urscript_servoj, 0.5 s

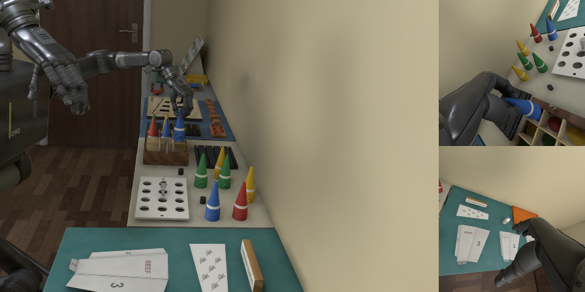R joints 143 63 -82 104 -86 108 -131, 400 -320 435, 0 0 -100, 99 -15 0, 96, tips 15 -12 123, 21 106 124, 4 106 125, -13 107 122, -28 104 102. L joints 136 87 -115 108 95 -62 1, 464 409 199, 6 -2 -100, -94 34 -6, 12, tips 15 -33 124, 24 -60 125, 7 -60 126, -10 -42 56, -22 -41 51. Torso joints 213. Base. Camera 819 -1018 680, -12 92 -38, 98 17 10
servoj([2.4925, 1.0922, -1.4260, 1.8171, -1.4934, 1.8884, -2.2889]) # right
rq_move(0) # right
set_thumb([0.015, -0.012, 0.123]) # right
set_index([0.021, 0.106, 0.124]) # right
set_middle([0.004, 0.106, 0.125]) # right
set_ring([-0.013, 0.107, 0.122]) # right
set_little([-0.028, 0.104, 0.102]) # right
servoj([2.3671, 1.5200, -2.0109, 1.8833, 1.6594, -1.0789, 0.0155]) # left
rq_move(223) # left
set_thumb([0.015, -0.033, 0.124]) # left
set_index([0.024, -0.060, 0.125]) # left
set_middle([0.007, -0.060, 0.126]) # left
set_ring([-0.010, -0.042, 0.056]) # left
set_little([-0.022, -0.041, 0.051]) # left
set_torso([0.213])
set_base([0.000, 0.000, 0.0000])

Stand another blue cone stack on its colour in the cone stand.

servoj([2.4522, 1.8981, -1.9343, 2.1263, 1.6211, -1.3040, -0.0787]) # left
rq_move(255) # left
set_thumb([0.016, -0.044, 0.121]) # left
set_index([0.023, -0.054, 0.123]) # left
set_middle([0.006, -0.055, 0.123]) # left
set_little([-0.021, -0.041, 0.051]) # left
